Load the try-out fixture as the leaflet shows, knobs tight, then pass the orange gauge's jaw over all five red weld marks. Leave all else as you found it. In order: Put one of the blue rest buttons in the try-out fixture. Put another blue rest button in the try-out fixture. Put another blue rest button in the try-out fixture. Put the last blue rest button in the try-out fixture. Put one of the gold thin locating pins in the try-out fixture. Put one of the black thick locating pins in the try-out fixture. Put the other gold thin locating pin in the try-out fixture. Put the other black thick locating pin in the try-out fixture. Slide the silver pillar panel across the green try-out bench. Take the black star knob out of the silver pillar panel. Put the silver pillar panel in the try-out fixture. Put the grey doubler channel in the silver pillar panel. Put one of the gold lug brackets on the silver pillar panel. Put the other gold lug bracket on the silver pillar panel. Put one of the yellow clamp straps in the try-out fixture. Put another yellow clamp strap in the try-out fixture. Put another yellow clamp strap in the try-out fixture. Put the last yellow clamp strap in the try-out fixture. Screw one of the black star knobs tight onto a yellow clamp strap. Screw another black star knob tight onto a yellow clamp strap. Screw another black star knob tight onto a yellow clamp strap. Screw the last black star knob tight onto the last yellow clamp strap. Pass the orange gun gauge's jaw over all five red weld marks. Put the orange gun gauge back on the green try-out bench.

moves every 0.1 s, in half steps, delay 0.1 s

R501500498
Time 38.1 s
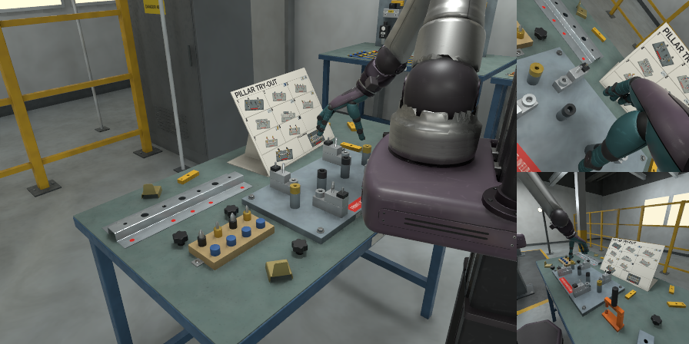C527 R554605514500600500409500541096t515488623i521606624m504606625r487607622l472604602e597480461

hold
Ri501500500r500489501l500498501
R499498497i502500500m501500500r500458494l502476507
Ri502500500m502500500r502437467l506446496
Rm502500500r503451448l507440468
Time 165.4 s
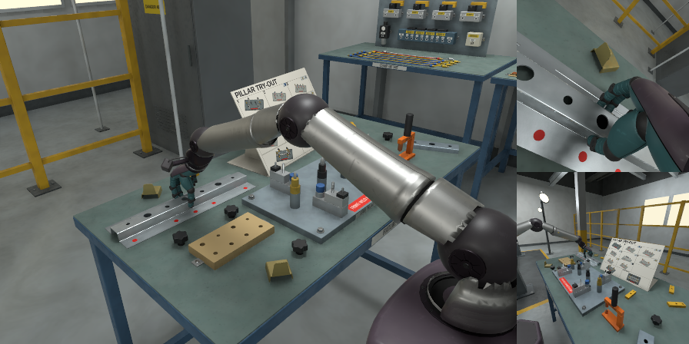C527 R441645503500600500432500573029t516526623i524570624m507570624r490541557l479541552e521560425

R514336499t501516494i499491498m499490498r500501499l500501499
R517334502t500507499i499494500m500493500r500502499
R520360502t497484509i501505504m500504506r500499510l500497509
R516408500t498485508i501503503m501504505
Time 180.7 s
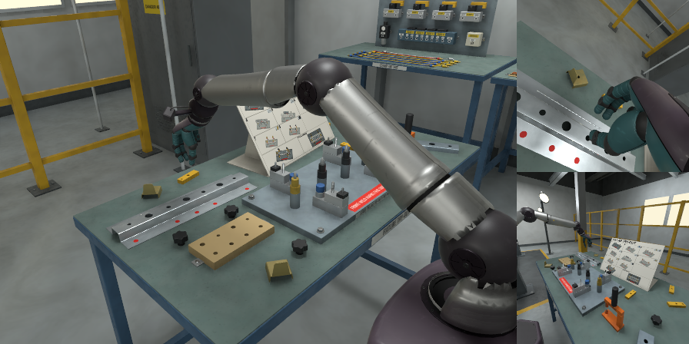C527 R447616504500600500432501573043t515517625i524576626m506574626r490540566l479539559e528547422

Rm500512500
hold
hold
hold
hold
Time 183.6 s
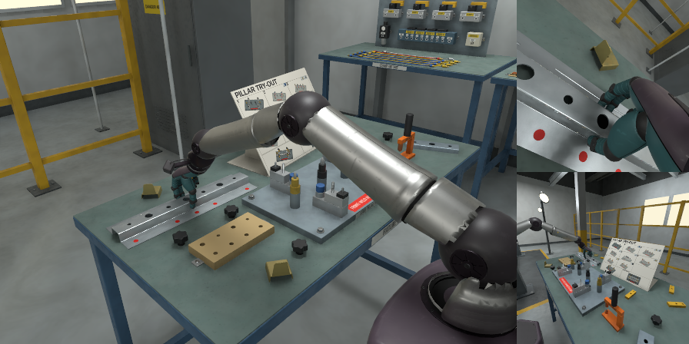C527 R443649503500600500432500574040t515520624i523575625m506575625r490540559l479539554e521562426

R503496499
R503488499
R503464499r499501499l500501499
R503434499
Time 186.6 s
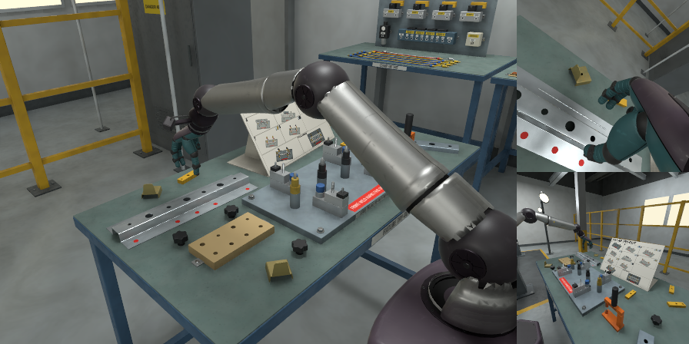C527 R446626503500600500432500574063t515508625i524585625m506586626r490540566l479539560e525551423

R482630495t500503500m500497500l500501500
R489612496t500506500i500496500m500496500r500500499l500500499
R495590497t500503500i500495500m500496500r500500501l501500500
R501558498t500504500i500495500m500495500
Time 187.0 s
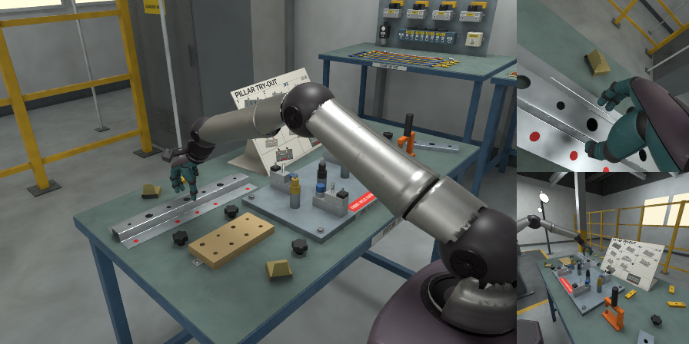C527 R443645503500600500432500574052t515514625i524580625m506581625r490540566l479539559e521560425

R503532499t500504500i500495500m500495500r500500501l500500501
R503514499i500495500m500495500
Rt500504500i500495500m500495500
Rt500504500i499500500m501500500
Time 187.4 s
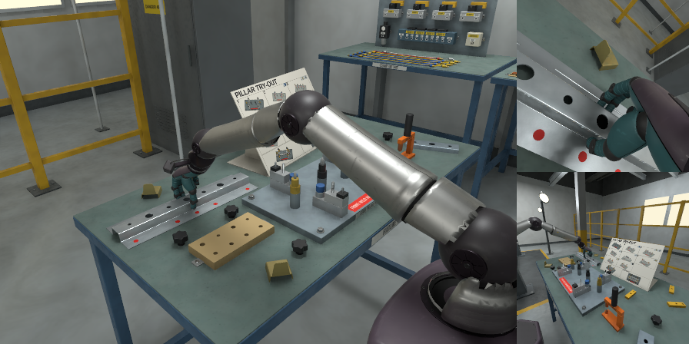C527 R443649503500600500432500574043t515517625i524575626m506575626r490540567l478539560e521562426

Rt500511498i499495499m500496499r500500498l500500499
Rt501522495i499489498m500490497r500500497l501500497
Rt503531491i499484497m499484495r500500497
Rr500500497l501501497
Rt503531491i499483496m499483495r500500497
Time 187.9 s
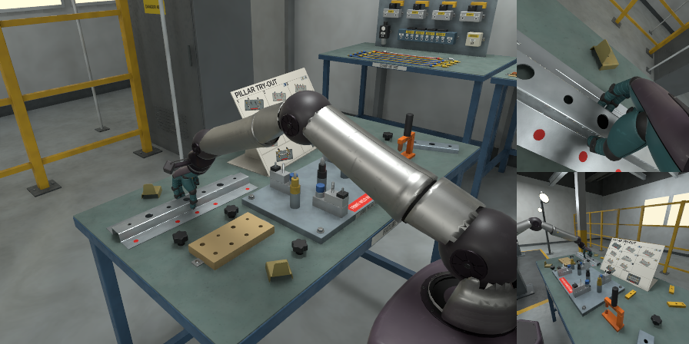C527 R443649503500600500432500574040t515520624i524575625m506575625r490540564l479539557e521562426

Rr500500497l500500498
Rr500500497l500500498
hold
Rm499484495r500501497l500501498
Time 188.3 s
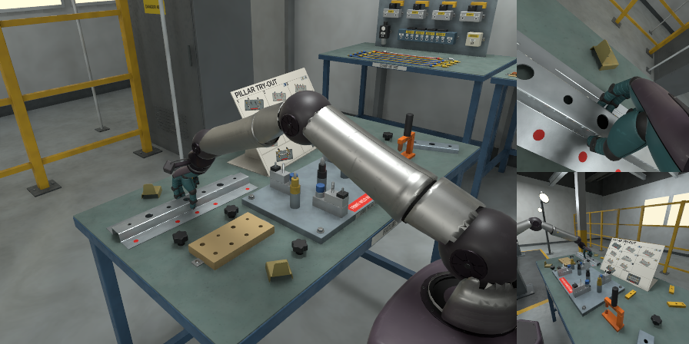C527 R443649503500600500432500574040t515519625i524574625m506574625r490540560l479540554e521562426

hold
R503496499r500501498l500501498
R503488499
R503464499
R505434498t503531490m500484495r500501499l500501499
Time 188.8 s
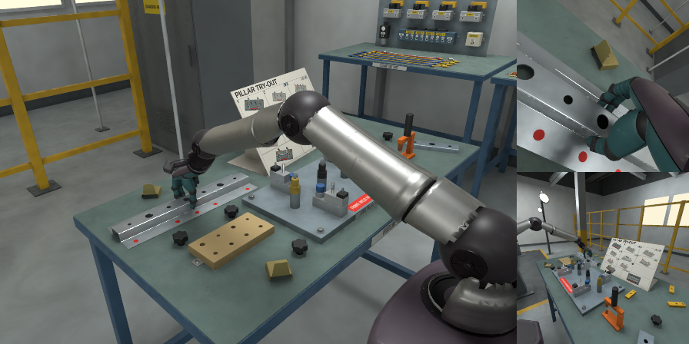C527 R443649503500600500432500574040t515520625i524574625m506574625r490541557l478541552e521562426

R507392499
R512360502
R522360501t501516495i499490498m500490498r499502499
R529360505t500506499i499493499m500493499
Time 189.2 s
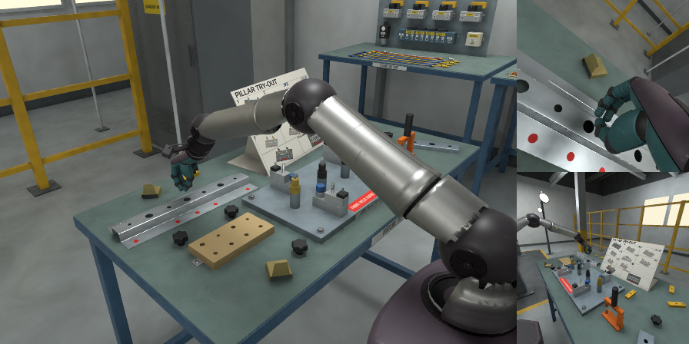C527 R444633503500600501432499574000t518548616i523559622m506559620r490542556l478542551e524553423

R532380504t497484509i501505504m500504505r500498510l501497509
R526422503t498486508i501503503m500503505
Rt498491506i501501502m500501504
Rt499502501i500496500m500496501
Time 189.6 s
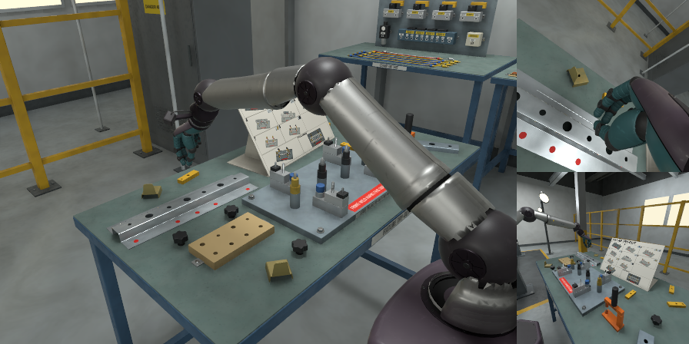C527 R448616503500600500433500574008t515537624i524561625m506559625r490540565l479539559e528546421

Rt500505500i500495500m500495500
Rt500502500i500499500m500499500
Rt500483500i500513500m500516500
Rt500471500i500521500m500523500
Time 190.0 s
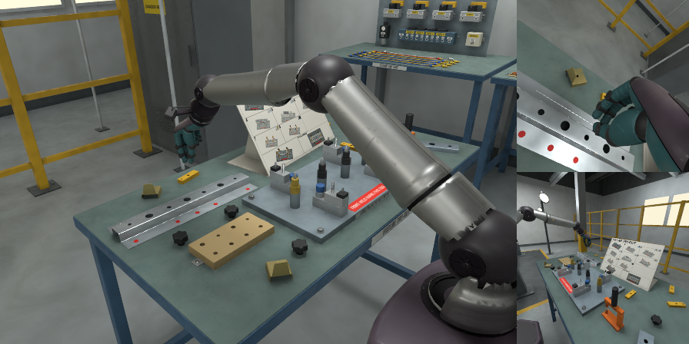C527 R448616504500600500432500574002t515540625i524558625m506556626r490540566l479539560e528546421

Rt500471500i500525500m500526500
Ri500517500m500517500
hold
hold
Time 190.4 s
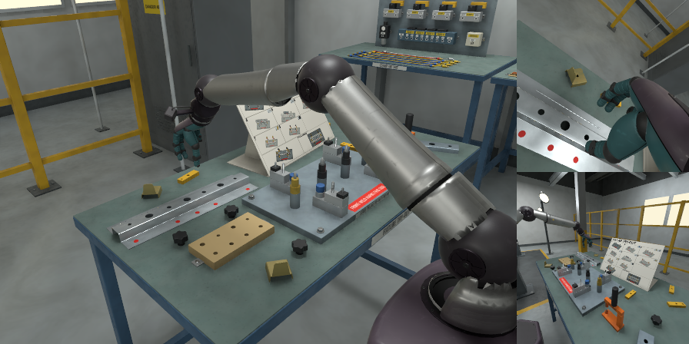C527 R448616504500600500432500574060t515509625i524585626m506584626r490540566l479539560e528546421

hold
hold
hold
R498522499
R493548496
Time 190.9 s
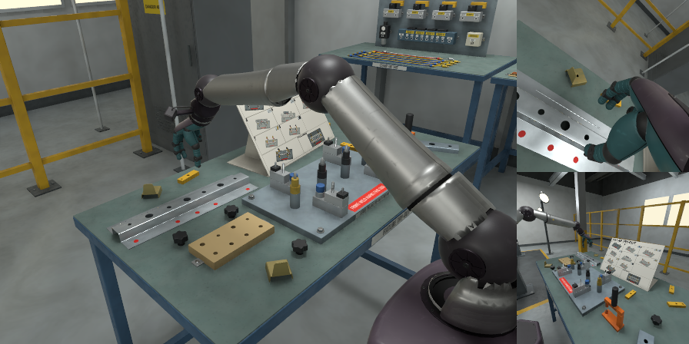C527 R448616504500600500432500574063t515508625i524586626m506586626r490540566l479539560e528546421

R487586495
R481610494t500503500i500497500m500497500
R478626495t500506500i500498500m500497499r500500499l500500499
R481628494t500503500i500497500r499500500
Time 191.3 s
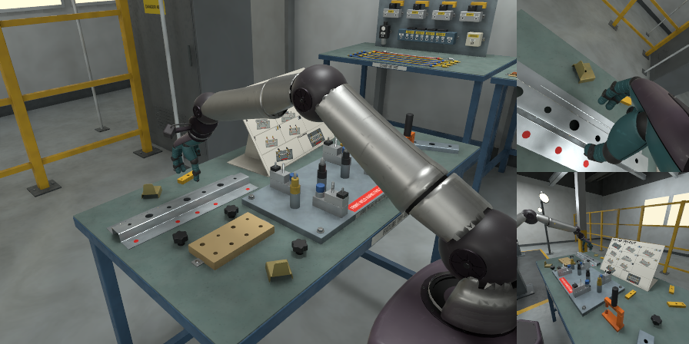C527 R445631503500600500432500574059t515510625i524584626m506584626r490540566l479539560e524553423

R487612495t500506499i500497499m500496499r500500499
R495590497t500503500i500496500m500496501r500500501
R499558497t500504500i500495500m500495501
R501532498t500504500i500495500m500495500
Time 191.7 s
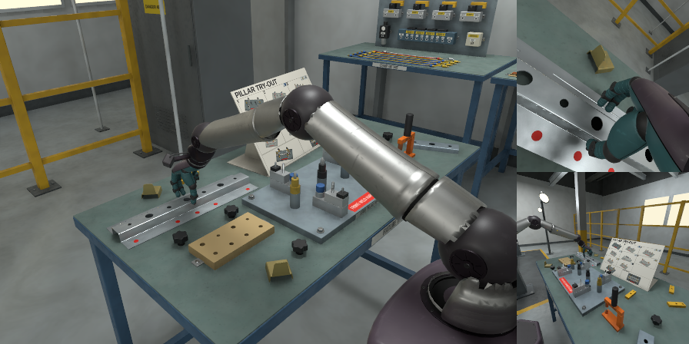C527 R443647502500600500432500574049t515515624i524580625m506579626r490540566l479539559e521561425

R503514499t500504500i500495500m500494500
Rt500504500i500495500m500494500
Rt500499500i500499500m500499500
Rt501512498i499495499m500495498r500500498
Rt502524494i499490498m500489496r500500497l501500497
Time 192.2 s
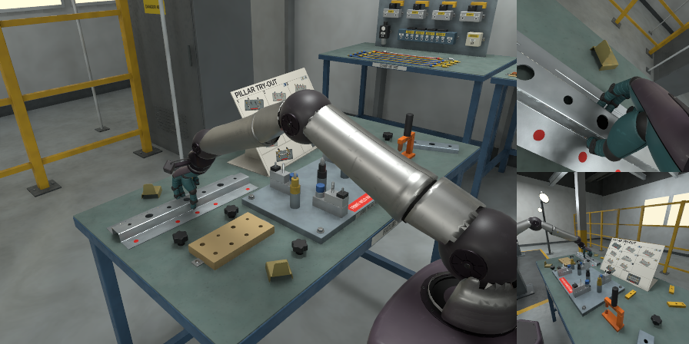C527 R443649502500600500432500574042t515518624i524576625m506576626r490540566l479539559e521562426

Rt502531491i499485497m500485495r500500497
Rr500500497
Rt502530491i498484497m499483495r500500497l501500498
Rr500500497l501501498
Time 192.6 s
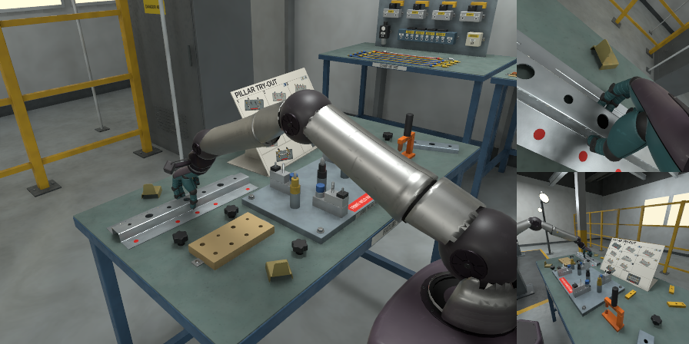C527 R443649502500600500432500574040t515520624i524575625m507575625r490540562l479539556e521562426

Rr500500497l500500498
Rr500501497l500500498
hold
R503498499r500501498l500501498
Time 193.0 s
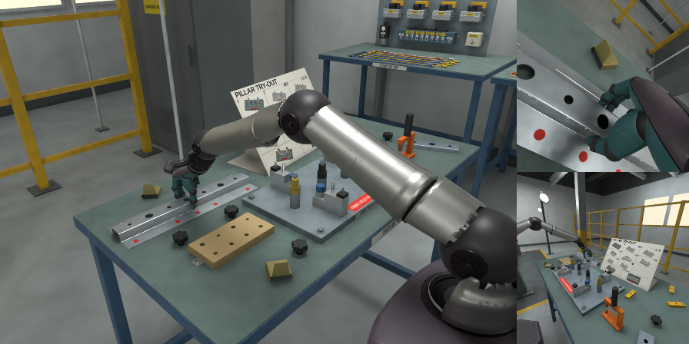C527 R443649502500600500432500574040t515520624i523575625m506575625r490541558l479540552e521562426

R503496499
R503488499
R503464499r500501499l500501499
R504434500
R508390502
R512356502t503531491r499501499l500501499
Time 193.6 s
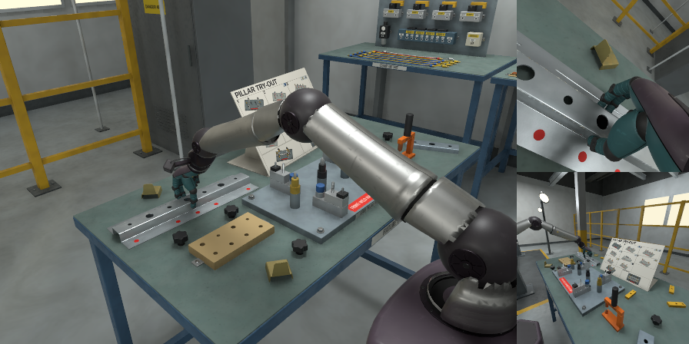C527 R443645502500600500432500574031t515525623i523571625m506571625r490542557l478541551e522557424

R522358501t502516495i500489498m500490498
R528362504i500492498m500493499r500501499
R529384505t497484508i502503503m501504505r500498510l501497509
R524426502t497486508i501503503m501504505
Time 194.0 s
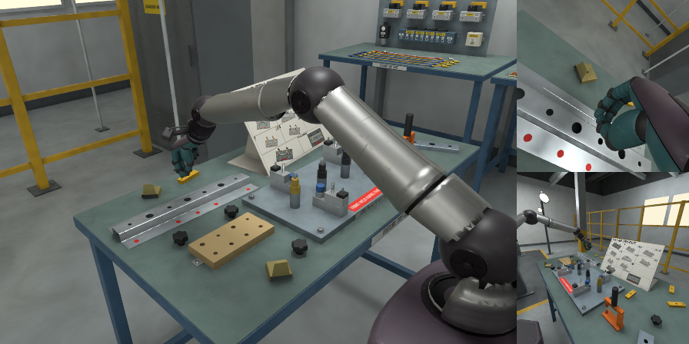C527 R446622503500600501433500574000t517549617i523558623m506555621r490542556l478542551e527548422

Rt498490506i501501502m501502504
R505490498t500501502i500496500m500497501
Rt500505500i500494500m500495500
Rt500501500i500499500m500499500
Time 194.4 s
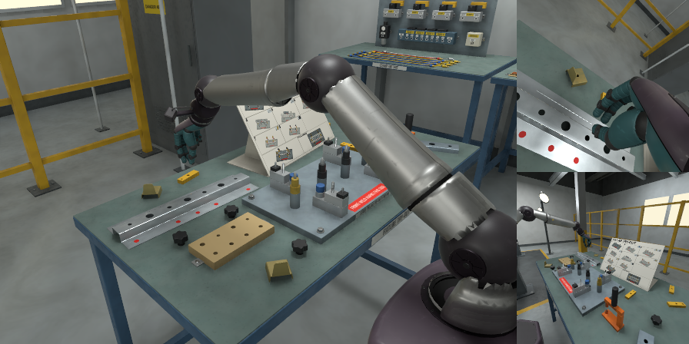C527 R448616503500600500432500574004t515538624i524558625m507557626r490540566l479539560e528546421

Rt500483500i500514500m500515500
Rt500470500i500525500m500523500
Rt500471500m500526500
Ri500516500m500517500
